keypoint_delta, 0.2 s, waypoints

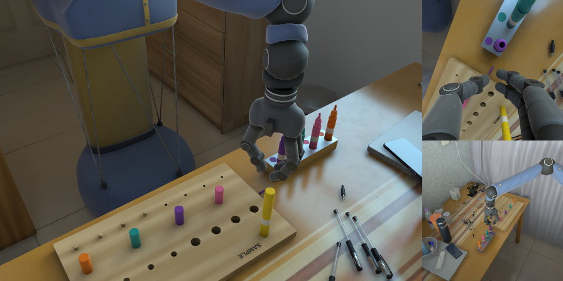R 130 604 642, -1 100 1, 90 1 -44, 11, tips 0 -18 177, 15 16 178, -15 16 178. Base. Camera 686, 0 64 77, 100 0 0

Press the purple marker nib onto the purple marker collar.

R499508501499501505501500491t500500500i500500500m500500500
